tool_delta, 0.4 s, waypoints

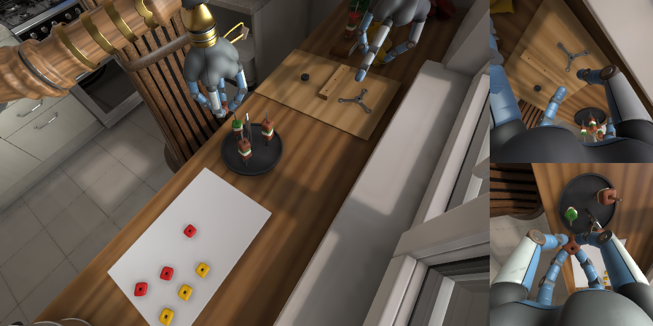R -111 432 445, 0 100 0, 2 0 -100, 27, tips 0 -23 178, 23 0 178, 0 24 177, -22 0 178. L 345 439 610, 0 100 0, 80 0 -60, 36, tips 0 28 179, 146 0 157, 0 -28 179, -146 0 157. Camera 637, -10 86 51, 99 11 0

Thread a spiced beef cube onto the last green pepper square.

R512485493501500504485t500506497i491499496m500493496r510499495 L500500500500500500499t500500500i500500500m500500500r500500500
